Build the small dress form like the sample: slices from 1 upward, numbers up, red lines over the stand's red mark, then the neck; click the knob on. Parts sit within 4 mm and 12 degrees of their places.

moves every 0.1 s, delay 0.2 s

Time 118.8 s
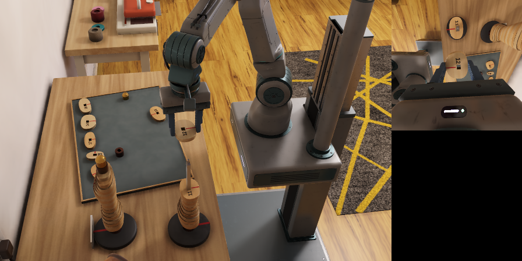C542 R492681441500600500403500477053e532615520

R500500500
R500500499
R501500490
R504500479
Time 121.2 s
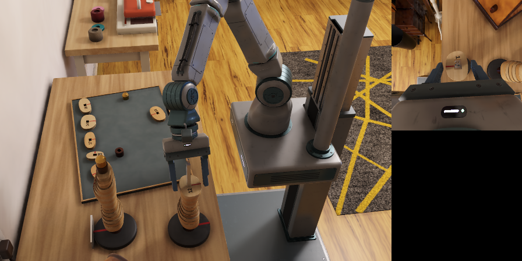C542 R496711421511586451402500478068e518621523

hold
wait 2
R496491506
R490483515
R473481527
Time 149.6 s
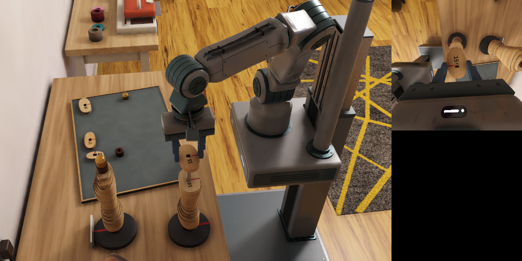C542 R495683421500600500402500479047e566625473

R500516500
R500521500
R500526500
R500529501
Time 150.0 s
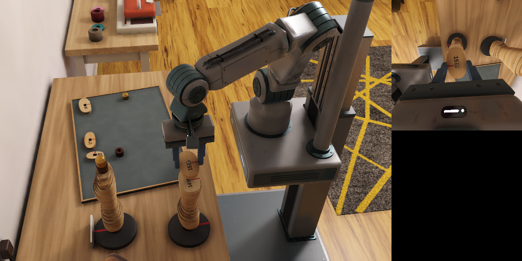C542 R495689421500600500402500479047e567626472

R500524501e500503496
R500515500500500500515
R500506500
hold
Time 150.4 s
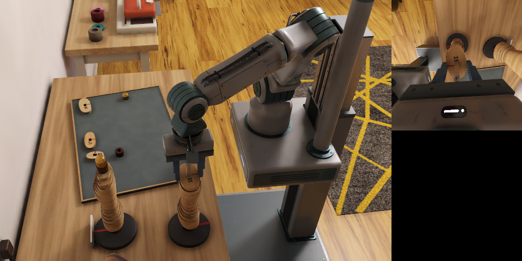C542 R495700421500600500402500478047e568628469

hold
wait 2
R498491507
R497482516
R495475535
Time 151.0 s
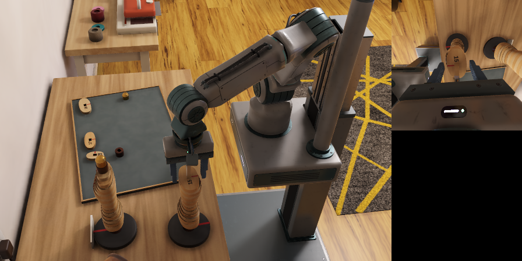C542 R495701421500600500402500479062e567628469

R495474552500500500496e501475543
R497480567e501471558
R499489572500499500500e499472567
R500497567e498479562
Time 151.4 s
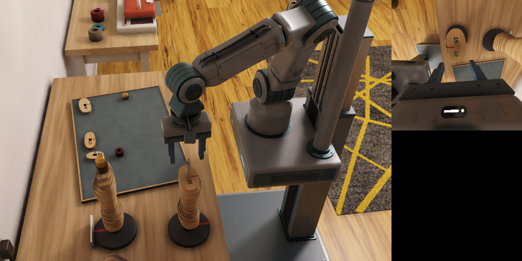C542 R493692434500600500402500479060e568621480

R499501559501499500500e505488542
R497503556501499500500e515497518
R494505562501498500500e519500505
R488507570e511500503
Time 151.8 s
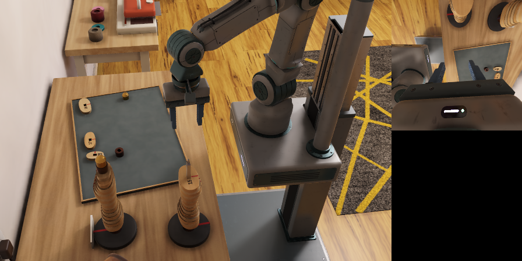C542 R493690461500600499403500478058e568612503

R481510573501499500500e497498507
R475513570501498500500
R469516566
R464518563500498500500
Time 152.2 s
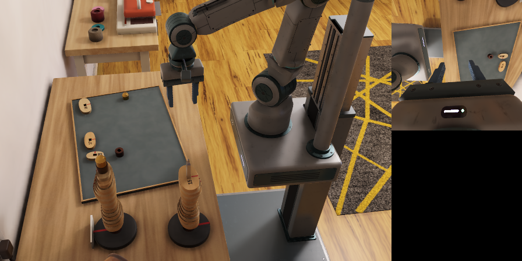C542 R489693484500600499403500476058e572612506

R458521559500498501500
R452523554500498501500
R447524548501498501500
R444525544
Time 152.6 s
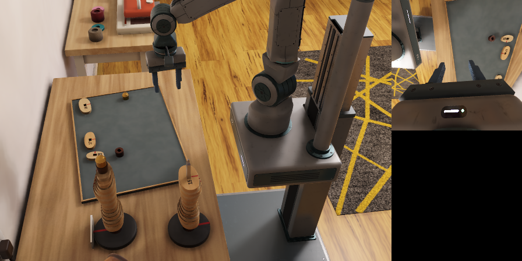C542 R475701513501600499404500473058e556610520

R441526540500499501500
R439528536500499501500
R437529533500498501500e442536538
R436530529e444541531
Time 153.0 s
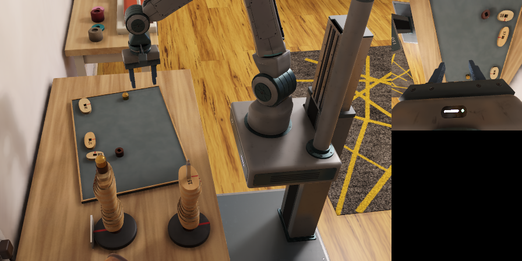C542 R456710530501600500404501471058e532617543

R436531527500499502500e445545524
R435533524500499502500e446549516
R435534522e447554510
R437534520500499501500
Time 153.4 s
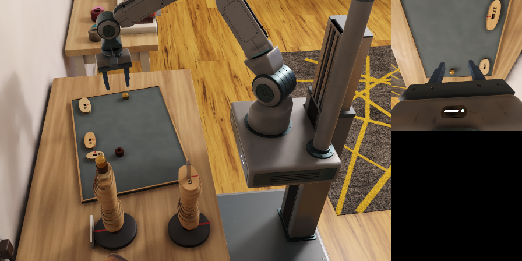C542 R428724545501600500405501469058e508633556

R444533517
R454529513
R469522509
R481513506
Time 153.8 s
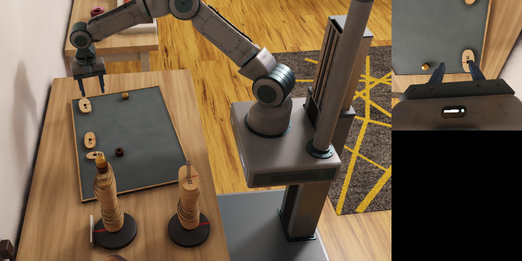C542 R404739553502600499406501467058e488656558

R491505503
R496501501
R499500500500499501500
hold
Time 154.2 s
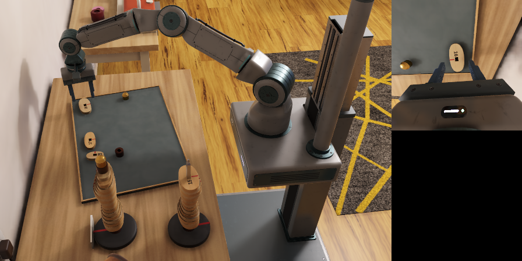C542 R395745555501600500406501467058e481667556

hold
R501507499
R502514498500498500500
R502520498
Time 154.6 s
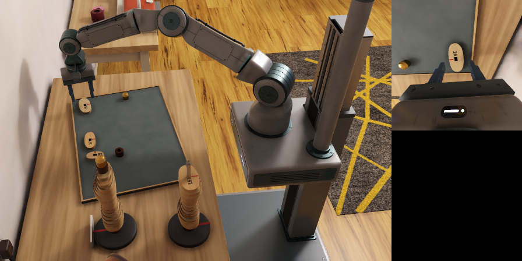C542 R395745555500600500406500466058e481667556

R500519499
R500515499
R500509500
hold
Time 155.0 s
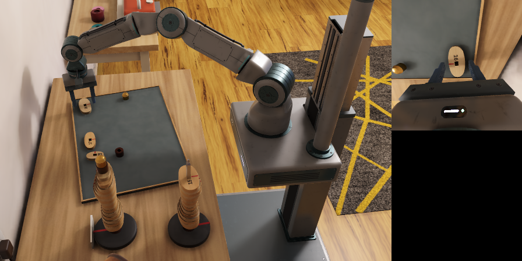C542 R395752555500600500407500464058e480669557

hold
R500500500
R500500500500500500479
hold
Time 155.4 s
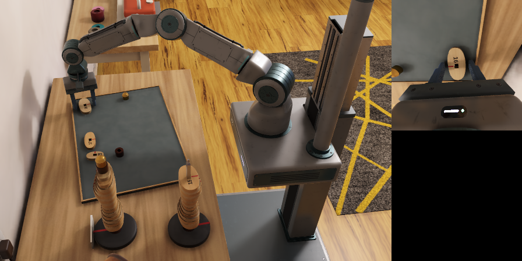C542 R395755555500600500407500464058e480670557

hold
hold
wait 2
R500488500
R502474498e506488501
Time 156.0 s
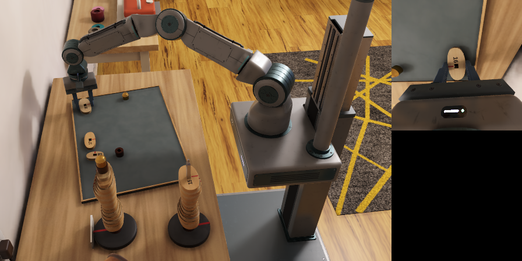C542 R395755555500600500407500464041e480670557

R509456489e513472499
R518445479500501500500e520459496
R527440467e527449491
R534444460500501500500e531449488
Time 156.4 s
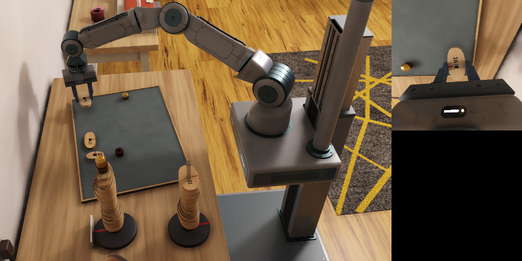C542 R397743552500600500407500464041e482665557

R539449456500502499500
R541452454500502499500
R542455452500502499500
R543457450
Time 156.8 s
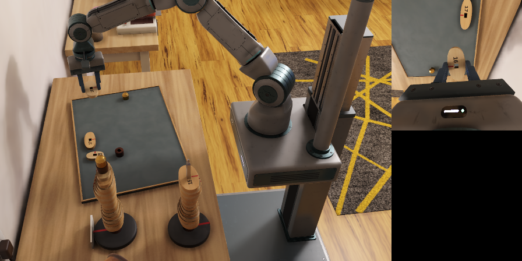C542 R411720536499600500406500467041e494644552

R543460449500502499500e535468479
R544461448e535471479
R545464448500502499500e535474478
R546466447e535477476
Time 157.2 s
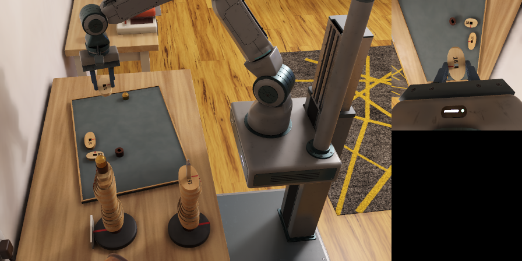C542 R428703516500600500405500469041e509628543

R547469446500502499500e534481476
R547472445499502500500e533484476
R548476443499502500500e531486477
R549480443500502499500e527489479
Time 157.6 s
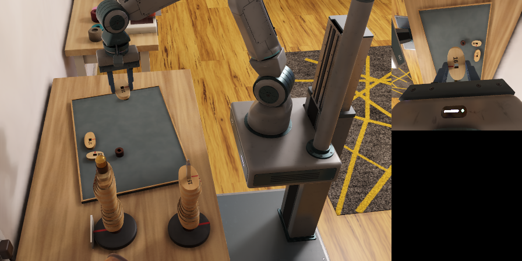C542 R447689494500600501404500472041e524618534

R550485442500502499500e523492481
R550490442500502500500
R550495442500502500500
R549498443
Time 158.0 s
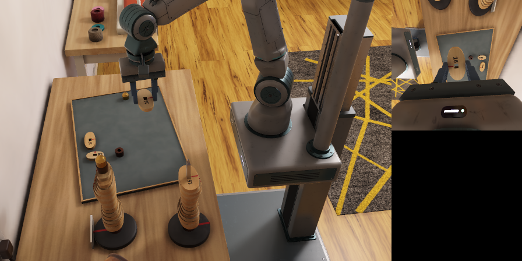C542 R464682474500600500403500474041e535614525

R545500447499502499500
R539500454
R529500467
R518500479
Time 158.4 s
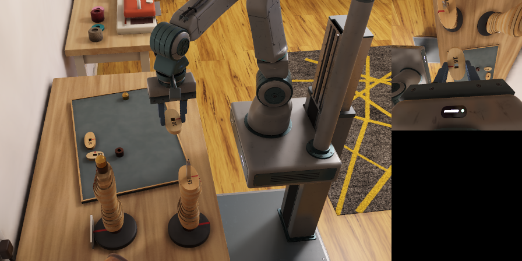C542 R486681448500600501403500477041e539613519

R509500490
hold
hold
hold
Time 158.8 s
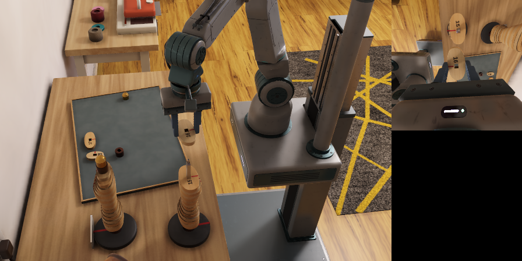C542 R493681440500600500403500477041e538614516

hold
hold
R499500501
hold
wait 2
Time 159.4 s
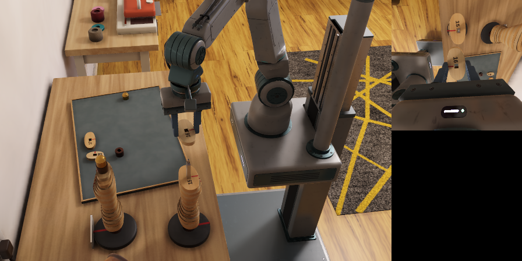C542 R493681440500600500403500477041e538614516

R501500488e487504497
R502500475e476508490
R503501461e468513480
R504503455500501500500e468517473
R503507464
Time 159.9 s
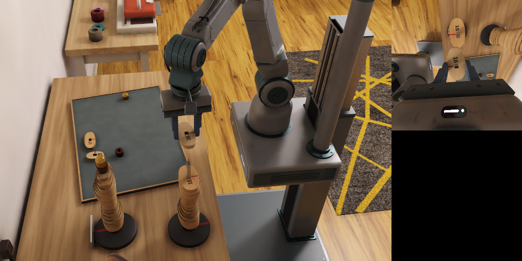C542 R493681436500600500403500477041e533615514

R501512480
R500513494
R501514499
R500515500
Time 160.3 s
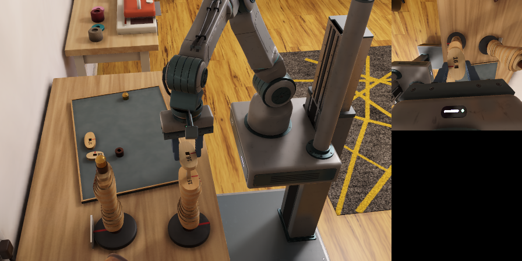C542 R494684422500600501402501478041e523621505

R500516501
R500522501
R500527501
R500525500
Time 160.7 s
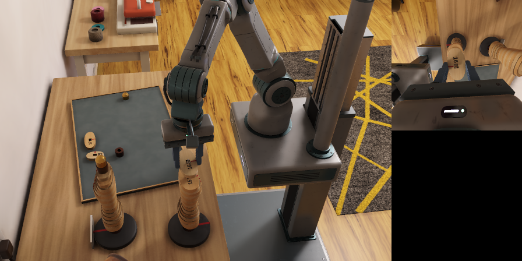C542 R494690421500600500402500478041e522621504

R500516500500500500514e494503500
R500508500e495502501
hold
hold
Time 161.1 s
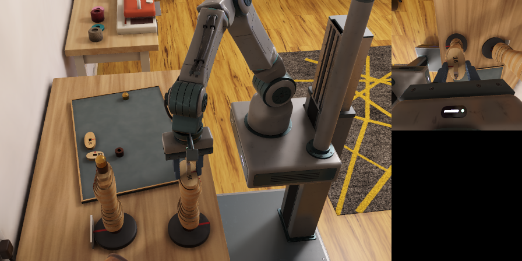C542 R494700421500600500402500478055e520622503

hold
hold
R498491506
R493483515
R480478529
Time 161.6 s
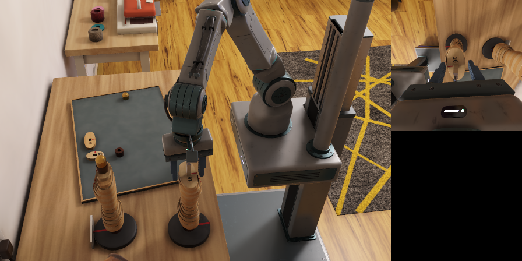C542 R494700421500600500402500478055e519623504

R466481542500500500497
R455492549e503495527
R450504551e495500525
R448514550e489503522
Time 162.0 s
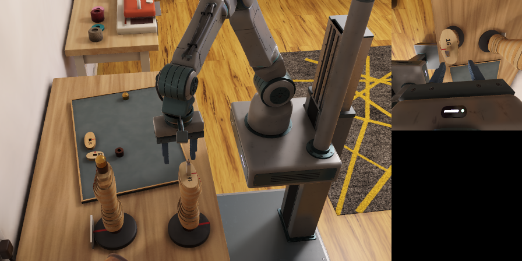C542 R487693432500600500402500478052e523619511

R448520549e485505520
R450524548e481508520
R450527548e478512520
R451529547e476515519
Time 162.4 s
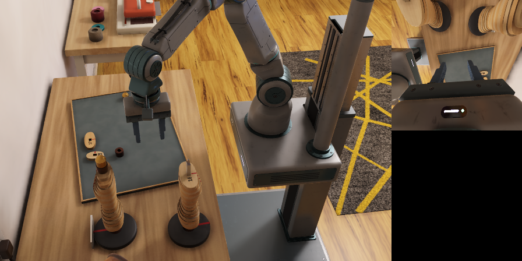C542 R466697452500600500402500478052e520620520

R451531547e474517519
R452532546500500501500e473519519
R453534545e472522519
R453535545e471526518
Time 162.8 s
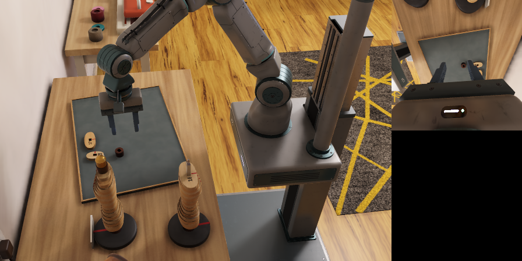C542 R446709472501600500402501478052e509626528

R454537544e470529518
R455539544
R456540542
R462539536500501501500
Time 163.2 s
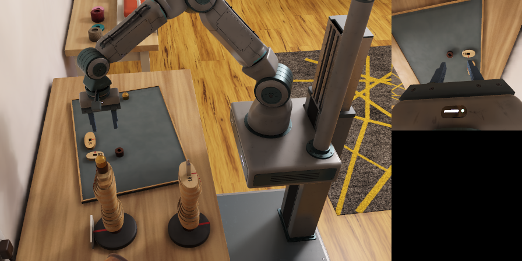C542 R427723491500600500402500478052e497636535

R470536528
R482529517
R491521507
R497511501
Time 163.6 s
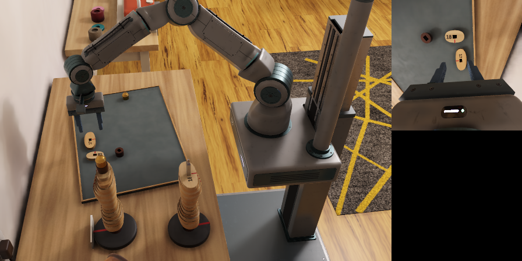C542 R412740506500600500402500479052e487649540

hold
hold
hold
hold
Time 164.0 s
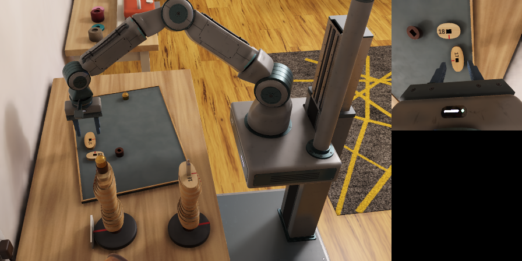C542 R409745508500600500402500479052e484653541

R499508500e497506504
R498515501
R498520501
R499519500
R500515499
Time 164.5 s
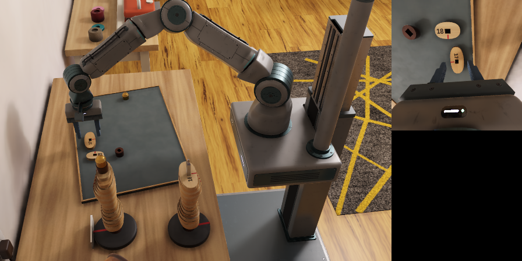C542 R409749508500600500402500479052e483655542

R500510500
R500505501
hold
hold
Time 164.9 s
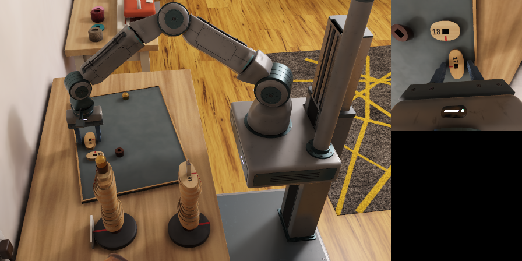C542 R409755508500600500402500479052e481658541

R500499500499500500479
hold
hold
hold
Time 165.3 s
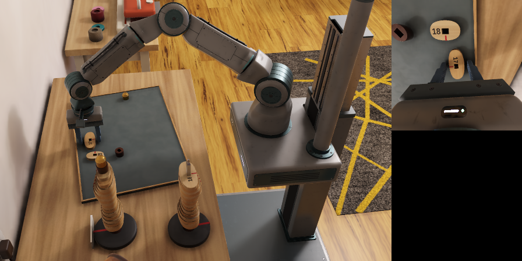C542 R409755508500600500402500479051e481658541

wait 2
R500489500
R502476499
R508457494
R516444488e521469497
R525438480e527463494
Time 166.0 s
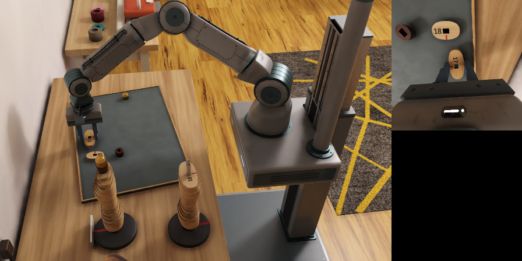C542 R409752508500600500402500479036e483656541

R533439474501500499500e530462491
R538443470e532463489
R541445468e534466488
R543449466e535468487
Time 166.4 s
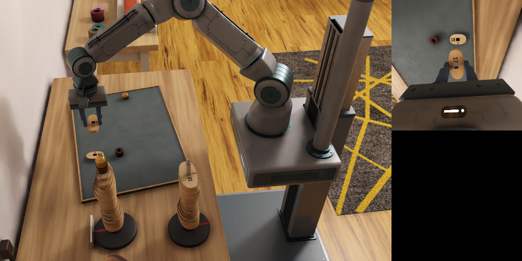C542 R416730502499600499402499479036e493641539

R545451464e536471485
R546454463e536473484
R548456462500499499500e536477484
R550460460e534479484
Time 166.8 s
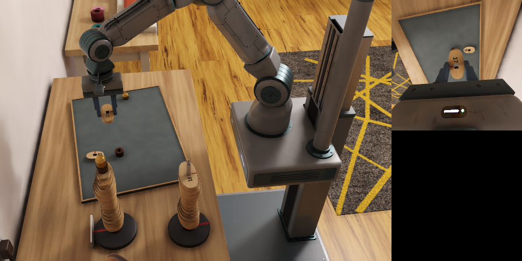C542 R435705487499600500402499479036e508628534

R551464459e534482484
R553469458e532485483
R555475456e530488484
R557484455e526491484
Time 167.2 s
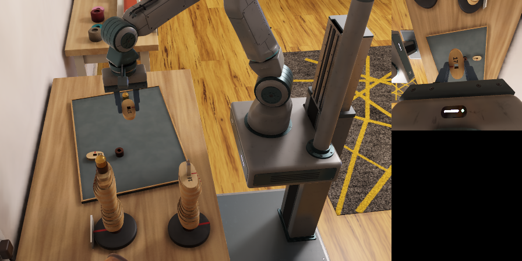C542 R455689471500600500402500478036e522619527

R557493455e521493485
R552498458500500500500e515496487
R545499464
R532500474
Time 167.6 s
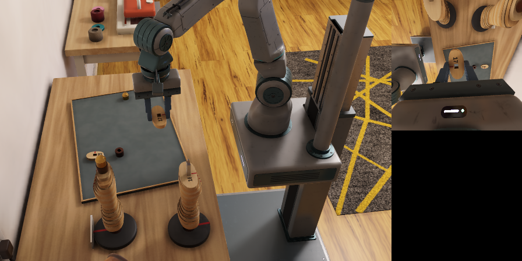C542 R478681453500600500402500478036e533614521

R521500484
R509500493
R503500498
R500500500
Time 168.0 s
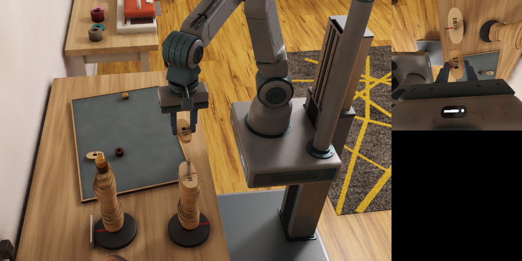C542 R492681441500600500402500478036e536614517

hold
R500499498
R501500489
R502500478
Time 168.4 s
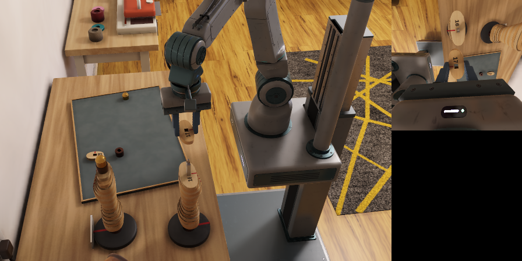C542 R493681440500600500402500478036e536614517

R502501464
R503502457
R503507463
R502511477499500500500e483510486
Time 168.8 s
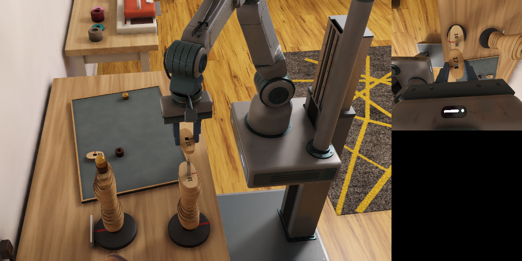C542 R493681432500600500402500478036e529617512

R501513491
R500513499
R500513500
R500514500
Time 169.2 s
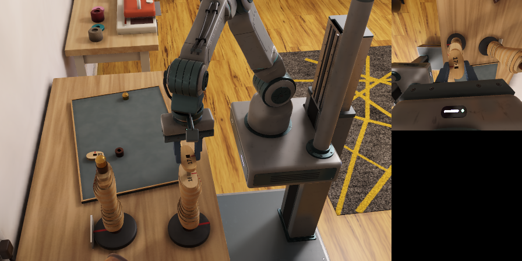C542 R494686421500600500402500478036e521621505

R500518501
R500521501
R500519500
R500514500500500500515
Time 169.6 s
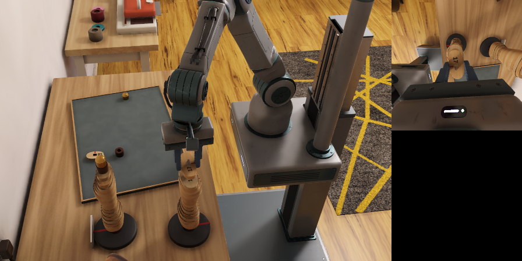C542 R494693421500600500402500478036e521622505

R500508500
hold
hold
hold
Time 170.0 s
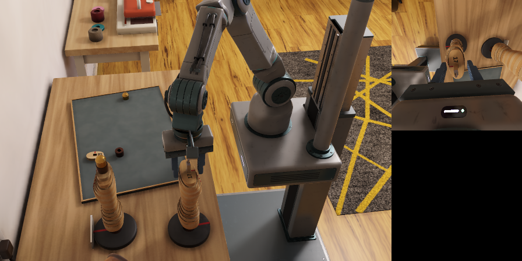C542 R494698421500600500402500478051e520622504

hold
R497491506
R492482515
R478478529500498500500e506493521
R463482541500495500500e501495526
R450496547501487500500e492500527
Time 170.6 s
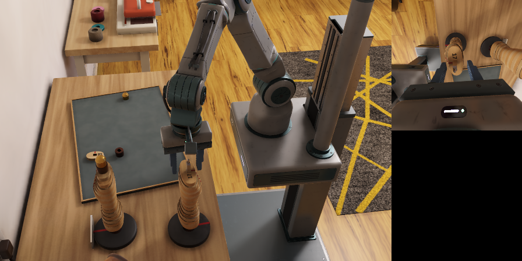C542 R493694424500600500402500478051e521621506

R446510547501479500500e484505525
R446522544500473500500e476511525
R446528544500470500500e472515526
R448531543500468500500e469519526
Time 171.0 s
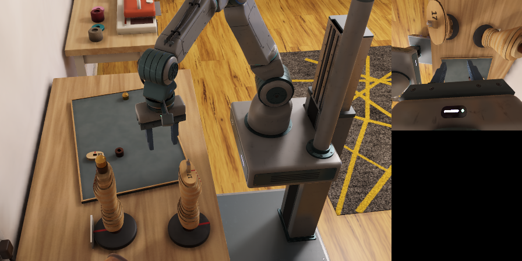C542 R475692441500600500408500462051e519621517

R449534541500467501500e468522526
R450536540500467501500e467526526
R451538540501467501500e467529525
R453540539501467501500e467532525
